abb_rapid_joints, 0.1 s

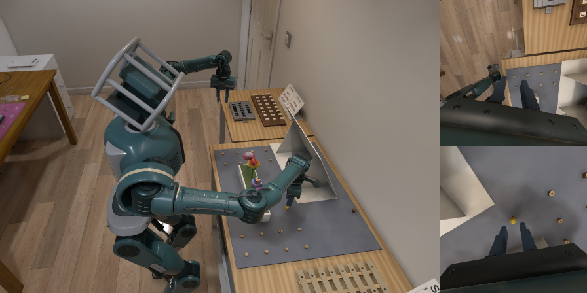R joints 84 14 -92 57 -92 84 -121, 581 -92 70, -1 0 -100, -26 -97 0, 27. L joints 109 79 -85 109 -78 111 -78, 372 396 277, 0 0 -100, 94 -34 0, 30. Torso joints 389. Base. Camera 171 -807 1000, 12 76 -64, 99 -15 2
T_ROB_R: MoveAbsJ [84.0,14.0,-92.0,57.4,-92.4,84.3,-121.3], vmax, fine, tool0;
T_ROB_R: g_MoveTo 26.5;
T_ROB_L: MoveAbsJ [109.3,78.6,-84.9,108.6,-78.2,111.2,-77.6], vmax, fine, tool0;
T_ROB_L: g_MoveTo 29.7;
Set_torso [388.6];
Set_base [0.0,0.0,0.0];

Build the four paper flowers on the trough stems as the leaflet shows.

T_ROB_R: MoveAbsJ [82.9,13.8,-92.7,57.3,-93.6,82.6,-120.9], vmax, fine, tool0;
